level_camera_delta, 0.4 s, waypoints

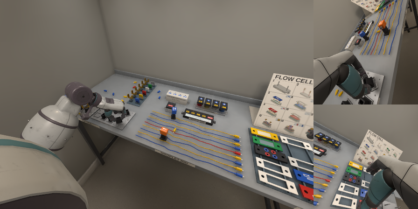R 480 339 184, 0 100 0, 59 0 81, 119, tips 21 -14 152, 30 130 154, 6 130 155. L -218 508 485, -7 98 19, -91 1 -42, 8, tips 22 -38 153, 24 -78 155, 9 -55 79. Base. Head 36 40. Camera 561, 0 64 77, 100 0 0

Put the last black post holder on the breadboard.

R500500500 L500504500499499499492t501491498i501509498m500501501 B500500500 E498500
